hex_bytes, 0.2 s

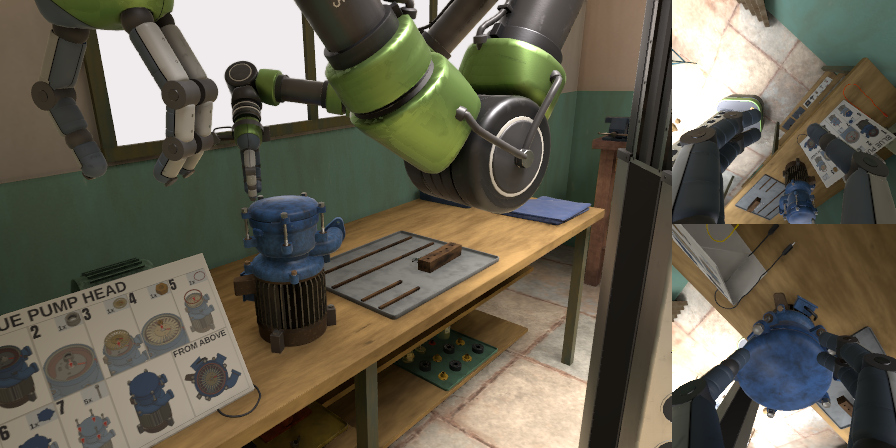R -192 244 1014, 0 100 -7, -16 7 98, 74, tips 0 -47 145, 12 46 146, -12 44 145. L -147 55 339, 0 100 1, -97 0 25, 50, tips 0 34 145, 12 -33 147, -12 -33 146. Base. Camera 592, -1 31 95, 100 4 0

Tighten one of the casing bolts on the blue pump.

82D7CF80678282F75694A80086D77680079877B8007957838008008008008008009AC800800800800800800800800800800800800
